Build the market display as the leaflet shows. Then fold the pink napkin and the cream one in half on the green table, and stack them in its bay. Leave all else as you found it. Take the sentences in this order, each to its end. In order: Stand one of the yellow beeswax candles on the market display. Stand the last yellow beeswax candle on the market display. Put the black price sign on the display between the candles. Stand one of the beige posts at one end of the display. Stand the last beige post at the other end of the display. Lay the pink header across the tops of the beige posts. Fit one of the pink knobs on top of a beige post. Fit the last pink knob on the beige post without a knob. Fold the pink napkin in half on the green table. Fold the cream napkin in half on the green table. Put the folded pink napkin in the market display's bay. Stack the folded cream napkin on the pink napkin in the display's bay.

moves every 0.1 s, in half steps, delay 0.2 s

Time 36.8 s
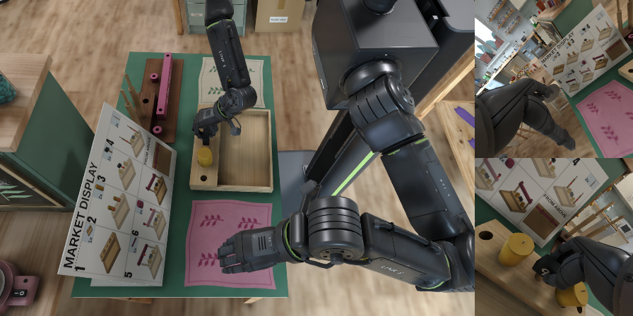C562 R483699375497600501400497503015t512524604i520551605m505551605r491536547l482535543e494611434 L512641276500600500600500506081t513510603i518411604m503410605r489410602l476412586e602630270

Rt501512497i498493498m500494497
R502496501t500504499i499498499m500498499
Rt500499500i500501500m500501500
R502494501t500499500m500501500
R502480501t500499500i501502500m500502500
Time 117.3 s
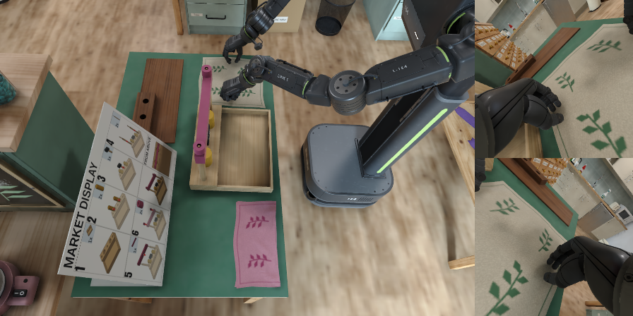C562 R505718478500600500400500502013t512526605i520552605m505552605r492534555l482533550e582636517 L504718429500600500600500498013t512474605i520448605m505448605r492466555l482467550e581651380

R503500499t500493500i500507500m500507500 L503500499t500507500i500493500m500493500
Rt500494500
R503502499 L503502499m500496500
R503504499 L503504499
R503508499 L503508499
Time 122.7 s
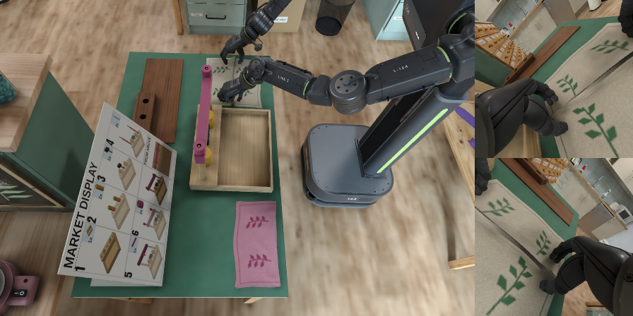C562 R505719478500600500400500502042t513512604i520566605m506566605r492534556l482533550e582638515 L504719429500600501600500498042t512488604i520434605m506433605r492466555l482468549e582651381

R504506500i500495500m500495500 L504506500t500494500i500505500m500504500
R509506500 L507506499t500495500i500505500m500505500
Rt500505500i500495500m500496500 L510506499t500495500i500505500m500505500
R511506501t500505500i500495500m500496500 L510506499i500505500m500504500
R511506501t500504500m500496500 L512506500t500496500i500505500m500504500
R512508500t500505500i500495500m500496500 L512506500t500496500i500505500m500504500
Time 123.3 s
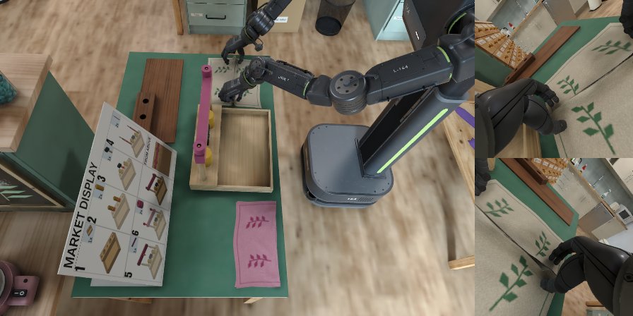C562 R506719478500600500400500502033t512516605i520561605m506561605r492534556l482533550e582637516 L505719429500600501600500498032t512483604i520439605m506439605r492466555l482468549e582652380

R512508500t500504500i500495500m500496500 L512506500t500496500i500505500m500504500
R512508500t500504500i500495500m500496500 L512506500t500496500i500505500m500504500
R512508500t500504500i500495500m500496500 L510506499t501496500i500505500m500504500
R512508500t500504500i500495500m500496500 L512506500t501496500i500505500m500504500
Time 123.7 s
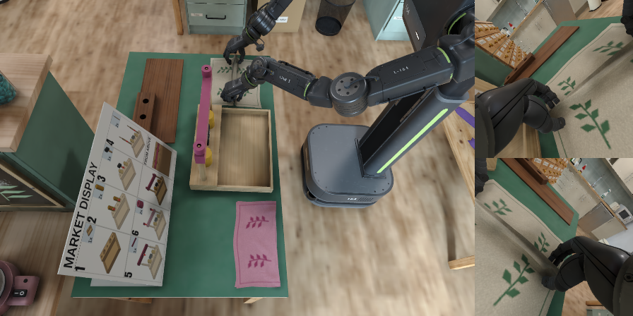C562 R507719477500600500400500502023t512520604i520556605m506556605r492534556l482533550e583637517 L506719429500600501600500498022t512478604i520444605m506443605r492466555l482468549e582652379

R512508500t500504500i500495500m500496500 L512506500i500505500m500504500
R512508502t500504500i500495500m500495500 L512506500t500496500i500505500m500504500
R512508502t501504500i500495500m500495500 L512506500t500497500i500505500m500504500
R512508502t500504500i500495500m500495500 L512506500t500497500i500505500m500504500
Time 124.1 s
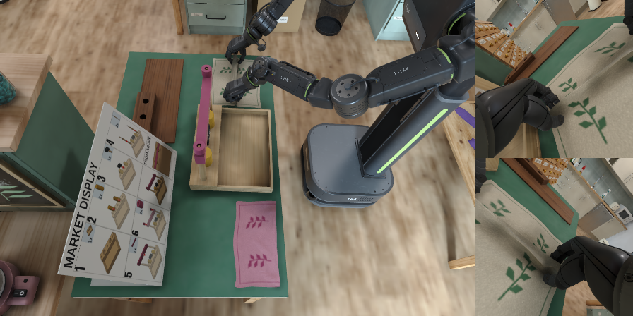C562 R508719477500600500400500502013t512525604i520550605m506551605r492534556l482533550e583637518 L507719429500600501600500499012t513474604i520449605m506448605r492466555l482468549e583652378

R513508501t500504500i500495500m500495500 L513506498t500496500i500506500m500504500
Rt500504500i500495500m500495500 L513506498i500506499m500505500
Rt500504500i500495499m500495500 L510506499498500499500t500496500i499506499m500505500
R507506499t500504500i500495499m500495500 Lt500496500i499506498m500505500
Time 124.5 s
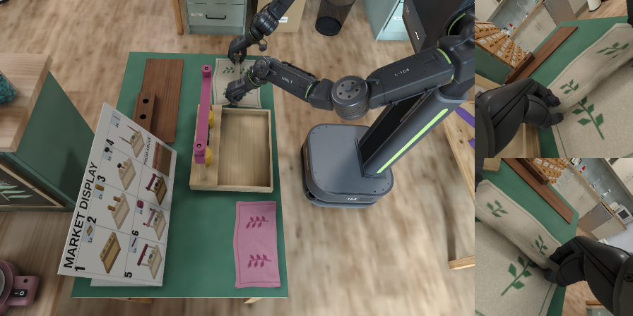C562 R509719478499600500400499502002t513530604i520544605m506545605r492534556l482533550e583637520 L508719429500600501600500498003t512470604i521455606m506453605r492466555l482468549e583652376

Rt500504500i500495499m500495500 Lt500496500m500505500
R504502500502500501500t500504499i499497499m499498499 L503500499500500500500t500495500m500505500
R503488499502500505500t501511497i497494498m499495498r500500498l500500498 L501486498500500504500t500496499i499502500m499502499
R500472500501500507500t501517494i496492497m499492496e499482511 L500470500500500509500t501489496i498504498m499505497r500500499l501499499
